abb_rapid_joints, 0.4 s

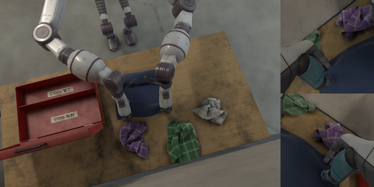R joints 122 30 -89 73 -122 67 -123, 984 -141 821, -3 0 -100, 99 -13 -3, 24, tips 21 35 153, 29 80 155, 6 79 154. L joints 113 22 -70 65 53 -68 35, 1012 71 821, -3 1 -100, -99 12 3, 24, tips 21 -37 153, 30 -83 155, 6 -79 155. Torso joints 282. Base. Camera 1272 -104 2020, -29 6 -96, 30 95 -4
T_ROB_R: MoveAbsJ [122.3,30.4,-88.8,73.4,-121.6,67.3,-123.4], vmax, fine, tool0;
T_ROB_R: g_MoveTo 24.1;
T_ROB_R: Set_thumb [21.2,35.0,153.5];
T_ROB_R: Set_index [29.5,80.3,154.7];
T_ROB_R: Set_middle [5.8,78.8,154.4];
T_ROB_L: MoveAbsJ [112.9,21.8,-70.1,64.7,52.7,-68.2,34.8], vmax, fine, tool0;
T_ROB_L: g_MoveTo 23.5;
T_ROB_L: Set_thumb [21.4,-36.7,153.5];
T_ROB_L: Set_index [29.9,-82.6,154.6];
T_ROB_L: Set_middle [5.7,-78.6,154.5];
Set_torso [281.5];
Set_base [0.0,0.0,0.0];

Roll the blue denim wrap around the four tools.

T_ROB_R: MoveAbsJ [122.2,30.6,-88.9,74.1,-121.5,67.7,-123.1], vmax, fine, tool0;
T_ROB_R: g_MoveTo 8.7;
T_ROB_R: Set_thumb [21.3,43.4,153.5];
T_ROB_R: Set_index [29.4,71.4,154.7];
T_ROB_R: Set_middle [5.8,70.7,154.5];
T_ROB_L: MoveAbsJ [112.5,22.2,-70.2,65.5,52.7,-68.7,35.0], vmax, fine, tool0;
T_ROB_L: g_MoveTo 9.2;
T_ROB_L: Set_thumb [21.5,-44.4,153.5];
T_ROB_L: Set_index [29.9,-75.0,154.7];
T_ROB_L: Set_middle [5.7,-70.5,154.6];
Set_base [-0.1,0.0,0.0];
